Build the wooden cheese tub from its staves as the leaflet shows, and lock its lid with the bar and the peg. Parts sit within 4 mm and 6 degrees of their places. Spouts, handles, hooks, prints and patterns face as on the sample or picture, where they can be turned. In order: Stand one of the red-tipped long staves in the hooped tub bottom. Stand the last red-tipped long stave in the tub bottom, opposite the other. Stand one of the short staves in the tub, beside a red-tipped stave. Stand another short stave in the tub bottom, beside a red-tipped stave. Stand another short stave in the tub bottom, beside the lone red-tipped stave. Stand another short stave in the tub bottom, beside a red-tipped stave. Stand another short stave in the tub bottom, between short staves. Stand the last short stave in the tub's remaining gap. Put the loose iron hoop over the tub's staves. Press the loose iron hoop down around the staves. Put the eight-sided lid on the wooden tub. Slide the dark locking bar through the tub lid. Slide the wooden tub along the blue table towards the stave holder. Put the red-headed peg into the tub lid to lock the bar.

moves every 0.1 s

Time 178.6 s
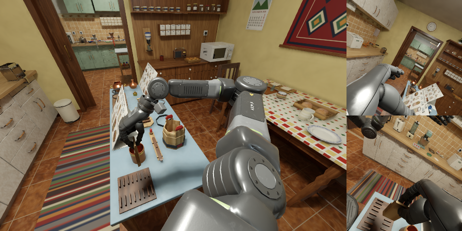C537 R465591332499599485405494471004t515537624i523555626m506555625r490542556l478542551e563551351 L395540299536528589586526457096t515512623i521394624m504394625r487393622l472396602e401604209 E445537

R522497531501518500500
R518499525501519500500
R516499523500519499500
R515499522500520499500
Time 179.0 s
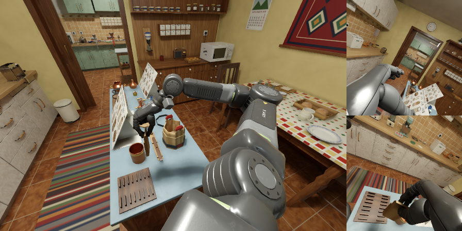C537 R472591343495599486400495497004t515537624i523555626m506555625r490543556l478542551e573557345 L395540299536528589586526457096t515512623i521394624m504394625r487393622l472396602e401604209 E445537

R514499522501520500500e516512487
R515499521501519500500e515515487
R515499521500519500500e512513489
R515498521500519500500
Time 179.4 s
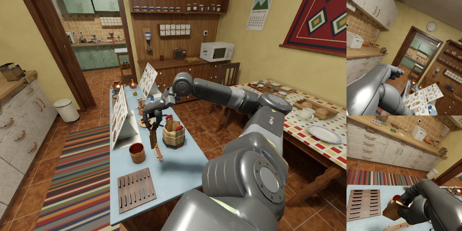C537 R478591352491599488403495525004t515537624i523555626m506555625r490543556l478542551e580562340 L395540299536528589586526457096t515512623i521394624m504394625r487393622l472396602e401604209 E445537

R515499521500520500500
R515499521501520500500
R514499521501519500500
R515499522500519499500
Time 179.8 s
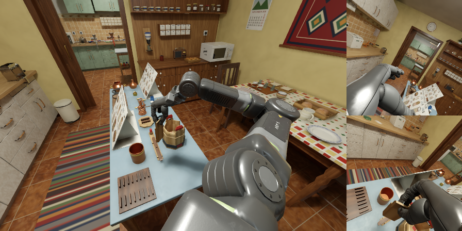C537 R484591362488599491414494551004t515537624i523555626m506555625r490543556l478542551e584565336 L395540299536528589586526457096t515512623i521394624m504394625r487393622l472396602e401604209 E445537

R515498522500519499500
R515498522501520500500
R514499521501520500500
R514499521500519500500e502504497
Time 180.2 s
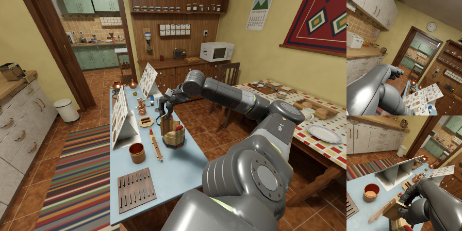C537 R490591371486599495432494573004t515537624i523555626m506555625r490543556l478542551e586565334 L395540299536528589586526457096t515512623i521394624m504394625r487393622l472396602e401604209 E445537

R515499521500519500500
R515498521500519500500
R515499521500520499500
R514498522501519500500
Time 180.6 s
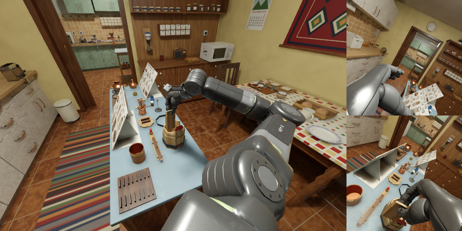C537 R496591380485599497451495587004t515537624i523555626m506555625r490543556l478542551e587566333 L395540299536528589586526457096t515512623i521394624m504394625r487393622l472396602e401604209 E445537

R514499522501519500500
R514499521500519500500
R514498521500520499500
R514498521501520499500e494499506
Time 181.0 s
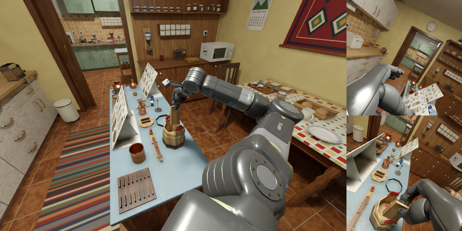C537 R503591391485599503481495598004t515537624i523555626m506555625r490543556l478542551e586565334 L395540299536528589586526457096t515512623i521394624m504394625r487393622l472396602e401604209 E445537

R514499521501520500500
R514500521500519500500
R514501521500519500500
R514502521500519500500
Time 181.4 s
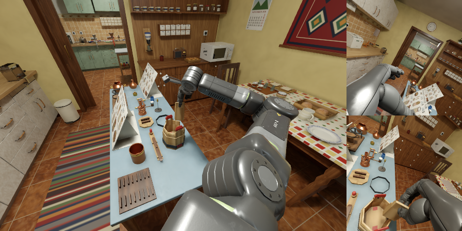C537 R508592399486599506505495600004t515537624i523555626m506555625r490543556l478542551e583564337 L394540299536528589586526457096t515512623i521394624m504394625r487393622l472396602e401604209 E445537

R514505520500519499500
R513508520501520499500
R512511518501520500500
R511514516500519500500
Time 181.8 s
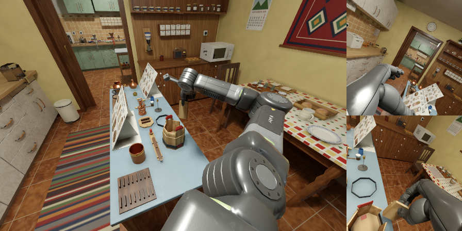C537 R515596408489599510536495593004t515537624i523555626m506555625r490543556l478542551e580561340 L394540299536528589586526457096t515512623i521394624m504394625r487393622l472396602e401604209 E445537

R509517514500519500500
R507521511501520500500
R506523508501520500500
R504524506500519500500
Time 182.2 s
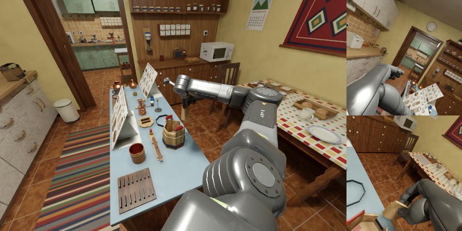C537 R518606414492599513561494579004t515537624i523555626m506555625r490543556l478542551e575558344 L394540299536528589586526457096t515512623i521394624m504394625r487393622l472396602e401604209 E445537

R502524503500519500500
R501526501500519500500
R500530500500519500500
R500535499500518500500
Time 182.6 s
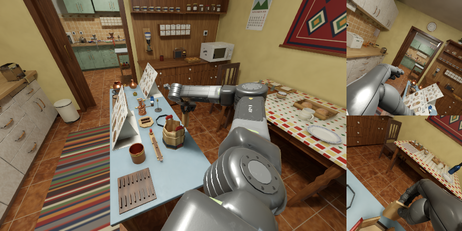C537 R518618415495599515580495560004t515537624i523555626m506555625r490543556l478542551e566556349 L394540299536528589586526457096t515512623i521394624m504394625r487393622l472396602e401604209 E445537

R500535499500514500500
R500529499500509500500
R500518499
R500508498500501500500
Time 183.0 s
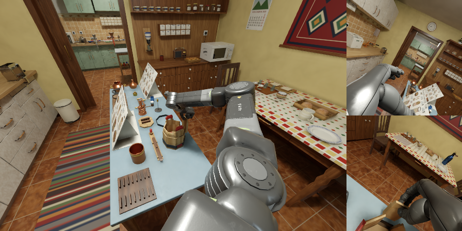C537 R518629415497599515586495551004t515537624i523555626m506555625r490543556l478542551e559556352 L394541299536528589586526457096t515512623i521394624m504394625r487393622l472396602e401604209 E445537

hold
hold
hold
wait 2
R496499496500501500500
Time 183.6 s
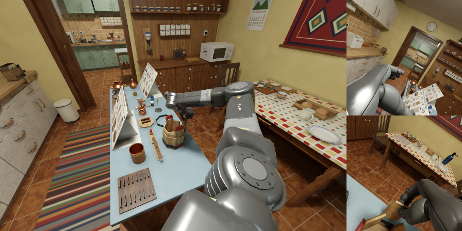C537 R518629415497599515586495551004t515537624i523555626m506555625r490543556l478542551e559556353 L394540299536528589586526457096t515512623i521394624m504394625r487393622l472396602e401604209 E445537

R491501494500503499500
R488502493500503499500
R489503494500503499500e486497505 Le499500501
R494504495
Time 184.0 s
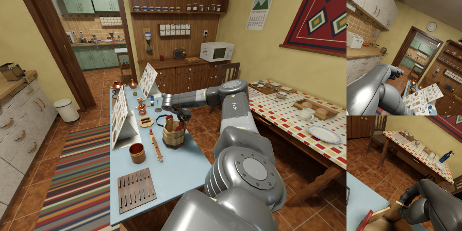C537 R514631412499599515588494547004t515537624i523555626m506555625r490543556l478542551e555555354 L395540299536528589586526457096t515512623i521394624m504394625r487393622l472396602e401604209 E445537

R497504498
R501505498
R501507499
R500510499
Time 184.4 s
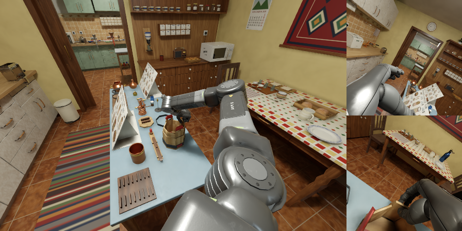C537 R514634412499599515588494547004t515537624i523555626m506555625r490543556l478542551e553555355 L395540299536528589586526457096t515512623i521394624m504394625r487393622l472396602e401604209 E445537

R500512499
R500512499
R501511499t501513496i499494498m500494497
R501506498
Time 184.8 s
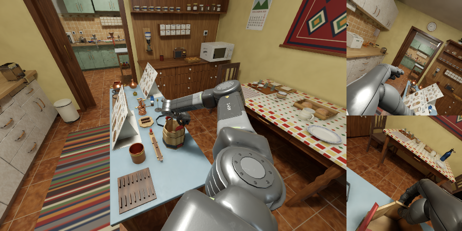C537 R514639412499599515588494547004t515537624i523555626m506555625r490543556l478542551e551557356 L395540299536528589586526457096t515512623i521394624m504394625r487393622l472396602e401604209 E445537

hold
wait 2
R500499499
Li501500500r500508501l500501501
Li502500500m501500500r500538496l502520507
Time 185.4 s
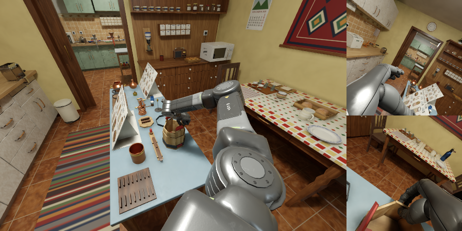C537 R514640412499599515588494547004t515537624i524555626m506556625r490543556l478542551e550557356 L395540299536528589586526457096t515512623i521394624m504394625r487395622l472396602e401604209 E445537

Lm502500500r502563471l505552499
Li502500500r502555450l507563471
Lr502528451l505543452
Lr501505472
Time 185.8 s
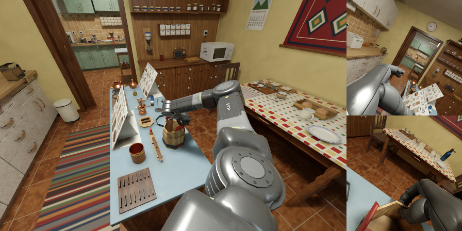C537 R514640412499599515588494547004t515537624i524555626m506556625r490543556l478542551e550557356 L395540299536528589586526457096t515512623i524395624m506394625r489460577l479462579e401604209 E445537

Ll501500484
Lr500500497l501500498
Rt501506498i499497499m500497499 L499502496499501502500t500495501i500508501m500506500r500500498l500500497
Rt501500500i500499500m500499500 L498506493498503505500t500489501i500514501m500511500l500499497
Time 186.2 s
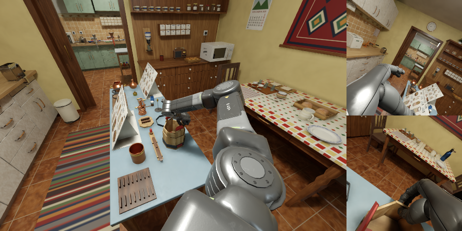C537 R514640412499599515588494547004t515537624i524555626m506556625r490543556l478542551e550557356 L395540299536529588586526456096t515511623i524397625m506395625r490460567l479462562e401604208 E445537

Rt500499500i500501500m500501500 L495513488495505508500t500489501i500514501m500512500
Rt500499500i500502500m500502500 L493519483493507512500t500487500i500511500m500512500
R500492498t500498500i500503500m500503500 L492522480492508514500t500488500i500511500m500512500
R500482498t500498500i500503500m500503500 L493524480491509516500t500487500i500511500m500512500
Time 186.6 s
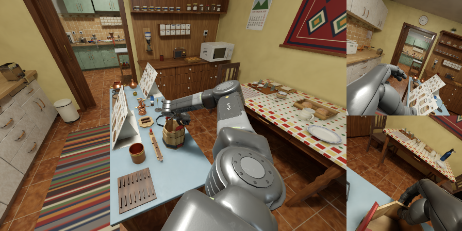C537 R514639412499599515588494547008t515535625i524557626m506558626r490543556l478542551e551557356 L392548293538543582577534446068t515496624i524414626m506411625r490460566l479461560e398604198 E445537

R499472497500497500500t500494500i500508500m500506500r500498504l500500502 L493523480491509516500t500487500i500511500m500512500e495498474
R497466494500491499500t500496500l500499503 L493524480491510515500t500488500i500512500m500512500
R495469491500486498500i500505500m500504500r500498507l501498506 L493524481491510515500t500490500i500512500m500512500
R494477489501483498500r500500504l501498505 L493524481491509516500t500491500i500512500m500512500
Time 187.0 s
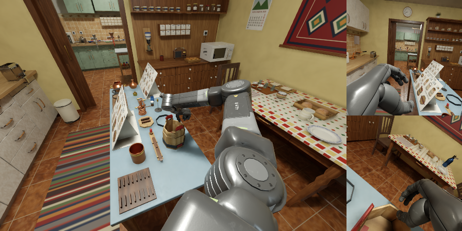C537 R513629411499599515584493554019t515530625i524564626m506563626r490541559l478541553e558555353 L389558286538559571562541433042t515483624i524426626m506424625r490460566l479461560e396603187 E445537

R493484489501482498500r500500504l500500503 L493524481491509516500t500491500i500506500m501507500
R493488489501481498500r500500502l500500502 L493524480491509515500t500492500i500504500m501505500
R493490488501481497500r500500502l500500502 L494524481491509515500t500497500m500504500
R492491487501481497500r500500502 L494525481491509516500t500501500m500501500
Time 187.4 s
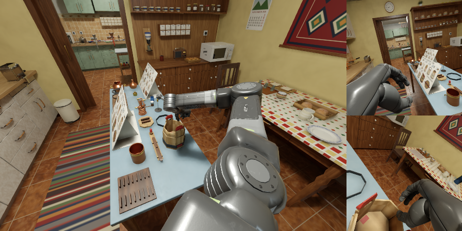C537 R510622406498599516564489576020t515530625i524565626m506564626r490541564l478540558e565556350 L386570277530577556541543419023t515472624i524435626m507434625r490460566l479461560e395601179 E445537

R492491487501481498500 L494525481491509516500t500495499i499503499m500503499r500500499l500500499
R492492487502481499500r500499501 L493525481491509515500t500498500i500500499m500501500r501500500
R492494486502481498500r500499501 L493525481491509515500t500497499i500502499m500502499r501500500
R491495486502481498500 L494525481491509515500t500500501i500499500m500500501r500500501
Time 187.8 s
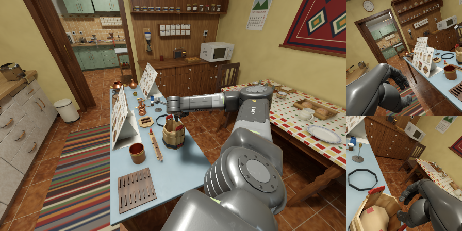C537 R506619402497598517541486590020t515530625i524565626m506564626r490540566l478539559e571557347 L383582270518589543520539410019t515470624i524437625m506436625r491460566l478461559e396600171 E445537

R491494486502480498500 L494525481491509516500
R491494486502480499500 L494525481491510516500m500499500l500500501
R491495485502481499500 L494526481491510515500
R491496485502481499500 L494526481491509515500
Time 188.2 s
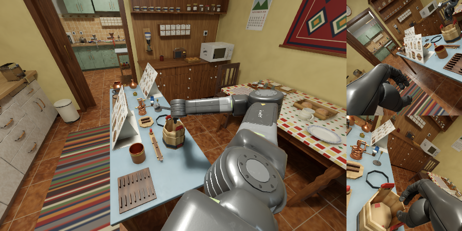C537 R503617396494598519514482597020t515530625i524565626m506564626r490540566l478539559e577559343 L380593262502596529500529404019t515470625i523437625m506436625r490460566l478461560e397598165 E445537

R491496486502481499500e515507487 L494526481491509516500t500500499
R491496486502481499500 L494526481491509515500
R491496486502481500500 L494522483492508513500
R491497486503481500500 L496517487494506510500
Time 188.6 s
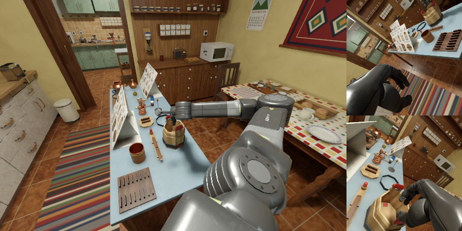C537 R499616391490598520487479597020t515530625i524565626m506564626r490540566l478539559e583561338 L377603254484597518483515403019t515470624i523436625m506436625r490460567l478461560e398597158 E445537

R491497487503481500500 L497510492497504507500
R491497487502481500500 L498504497
R491496487502481500500 L499501499
R491496486502481500500
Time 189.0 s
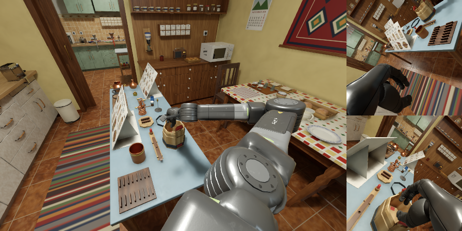C537 R495615385485597520461476589020t515530625i524565626m506564626r490540566l478539559e588561333 L376606252479596516479511403019t515470624i523436625m506436625r490460567l478461560e399597157 E445537

R491497486503481500500e510503489
R491497486502481501500e508503490
R491497487502480501500
R491497487502480501500
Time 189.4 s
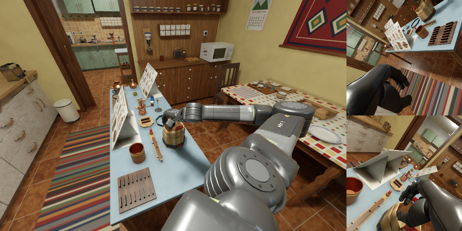C537 R492614380480596519441473576020t515530625i524565626m506564626r490540566l478539559e591562330 L376606252479596516479511403019t515470624i523436625m506436625r490460567l478461560e399597157 E445537

R491497487502481501500
R491496487502481501500
R491497487502481501500
R491497487502481502500
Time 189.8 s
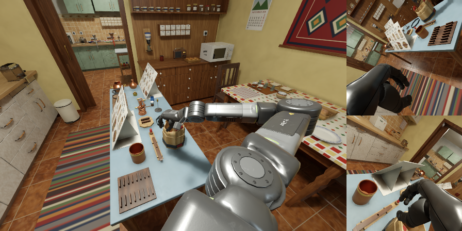C537 R488613375474595515423470556020t515530625i524565626m506564626r490540566l478539559e592558329 L376606252479596516479511403019t515470624i523436625m506436625r490460567l478461560e399597156 E445537

R491497487502480502500
R491497487502480502500e496489504
R490497487502481502500
R490496488502481502500
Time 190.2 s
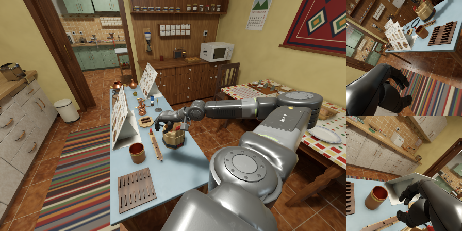C537 R484612369467594509411466529020t515530625i524565626m506564626r490540566l478539559e591554330 L376606252479596516479511403019t515470624i523436625m506436625r490460567l478461560e399597157 E445537

R489496486502481502500
R488495483501480502500
R482494475501483502500
R475492464500490501500
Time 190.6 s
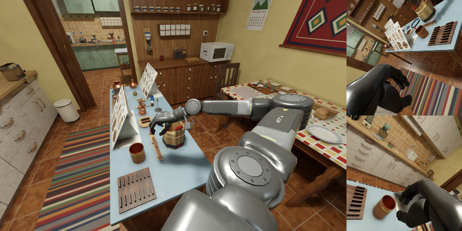C537 R479610362463593502407463505020t515530625i524565626m506564626r490540566l478539559e588557333 L376606252479596516479511403019t515470624i523436625m506436625r490460567l478461560e399597156 E445537

R471492457500496500500
R470492457
R473495463
R479499471
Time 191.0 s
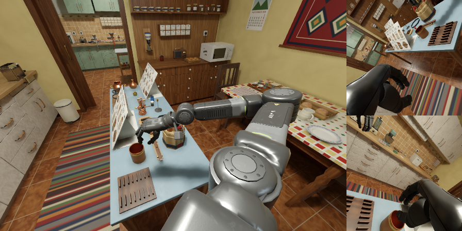C537 R468608345463593501407463501020t515530625i524565626m506564626r490540566l478539559e583555338 L376606252479596516479511403019t515470624i523436625m506436625r490460567l478461560e399597157 E445537

R487501481
R494501491
hold
hold
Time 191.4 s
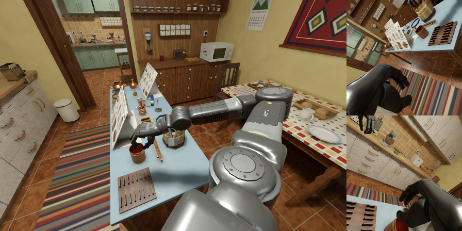C537 R464608340463593501407463501020t515530625i524565626m506564626r490540566l478539559e580555341 L376606252479596516479511403019t515470624i523436625m506436625r490460567l478461560e399597156 E445537

hold
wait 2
R499500501
hold
hold
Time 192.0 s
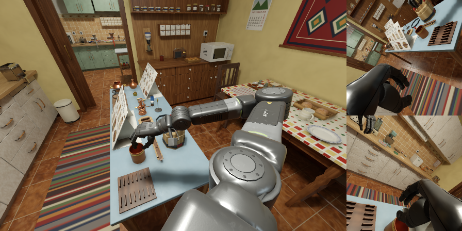C537 R464608340463593501407463501020t515530625i524565626m506564626r490540566l478539559e580555341 L376606252479596516479511403019t515470624i523436625m506436625r490460567l478461560e399597157 E445537

hold
B499499500
B496495500
B492488500
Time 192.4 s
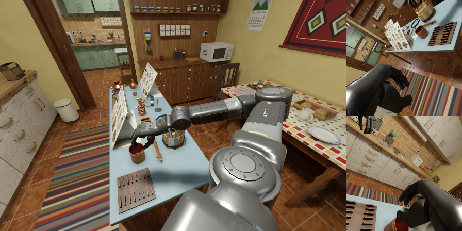C537 R464608340463593501407463501020t515530625i524565626m506564626r490540566l478539559e581555341 L377606252479597516479512403019t515470624i523436625m506436625r490460567l478461560e400597157 E445537

B487481500
B482475500
R505500502 B478470499
B474465499
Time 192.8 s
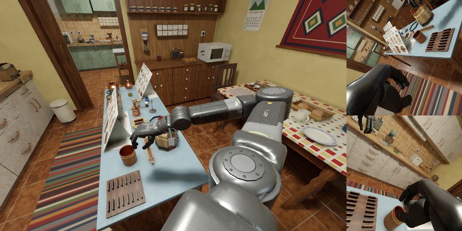C537 R465608340463593501407463501020t515530625i524565626m506564626r490540566l478539559e579555340 L377606252479596516479512403019t515470624i523436625m506436625r490460567l478461560e397597156 E445537

B471460500
B468456500
B465451500
B463449499
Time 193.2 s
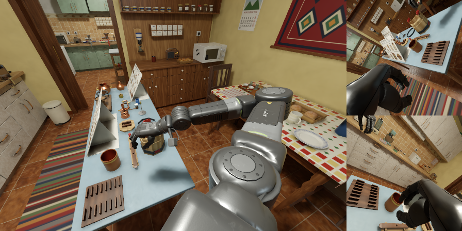C537 R464608340463593501407463501020t515530625i524565626m506564626r490540566l478539559e581555341 L376606252479597516479512403019t515470624i523436625m506436625r490460567l478461560e400597157 E445537

B460446499
B459445500
B458443500
B459443500
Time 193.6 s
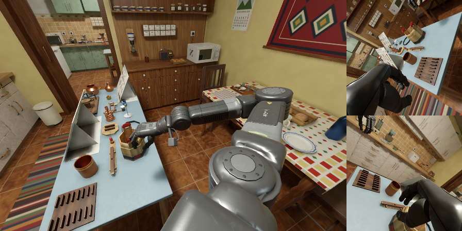C537 R464608340463593501407463501020t515530625i524565626m506564626r490540566l478539559e576555340 L376606252479596516479511403019t515470624i523436625m506436625r490460567l478461560e395597155 E445537

B459443499
B460445499
B461447499
B463450500
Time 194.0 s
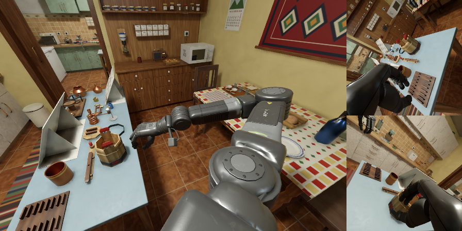C537 R464608340463593501407463501020t515530625i524565626m506564626r490540566l478539559e576555339 L376606252479596516479511403019t515470624i523436625m506436625r490460567l478461560e395597155 E445537

B465452500
R498499499500499500500 B468456500
B471460500
B475465500
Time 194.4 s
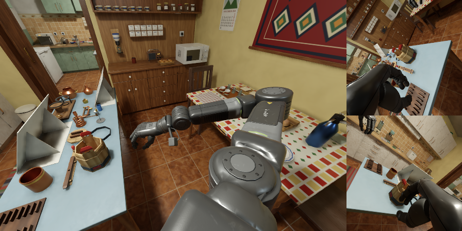C537 R464608340463593500407463501020t515530625i524565626m506564626r490540566l478539559e579555340 L376606252479596516479511403019t515470624i523436625m506436625r490460567l478461560e398597156 E445537

B479471499
B483477499
R496499498 B487483500
B492490500
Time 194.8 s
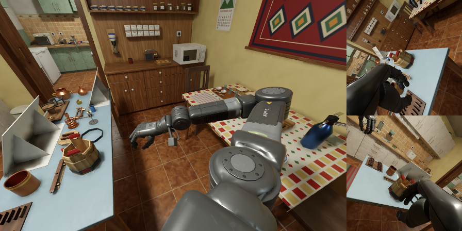C537 R464608340463593500407463501020t515530625i524565626m506564626r490540566l478539559e579555340 L376606252479596516479511403019t515470624i523436625m506436625r490460567l478461560e398597156 E445537

B497495500
B500497502
B501494505
B502490509
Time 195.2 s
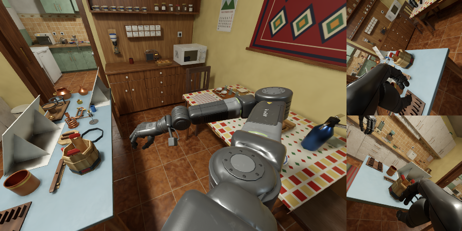C537 R464608341463593501407463500020t515530625i524565626m506564626r490540566l478539559e581555341 L376606252479596516479512403019t515470624i523436625m506436625r490460567l478461560e399597157 E445537

B503484513
B504479517
B505475520
B506471524
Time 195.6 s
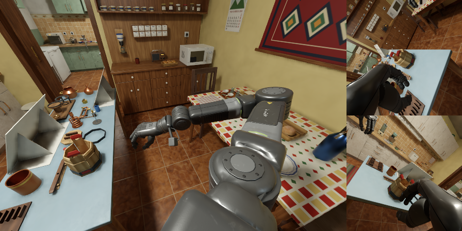C537 R464608341463593500407463501020t515530625i524565626m506564626r490540566l478539559e580555339 L376606252479596516479512403019t515470624i523436625m506436625r490460567l478461560e397597156 E445537

B506467528
B507463531
B508459534
B510455537
